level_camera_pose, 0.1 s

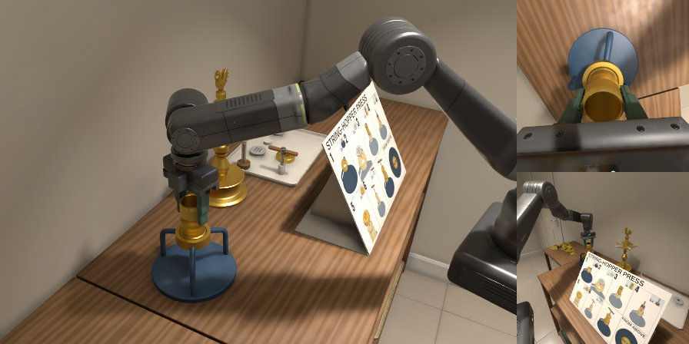R -110 610 787, 0 100 0, 76 0 -65, 50. Base. Camera 1596, 2 54 84, 100 -4 0
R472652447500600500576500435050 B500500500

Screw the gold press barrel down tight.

R472652447500600500575500434041
